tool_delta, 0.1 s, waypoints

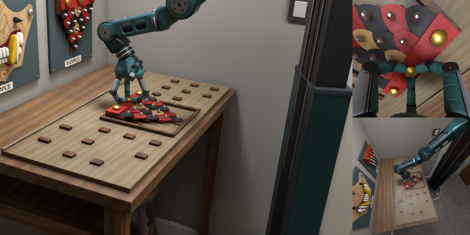R -123 556 1408, 0 100 1, -95 0 33, 21, tips 0 -20 136, 16 9 136, -16 9 136. Base. Camera 601, 3 39 92, 100 -7 0

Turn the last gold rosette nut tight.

R499498500500500603485t500508495i489494493m512493491 B500500500
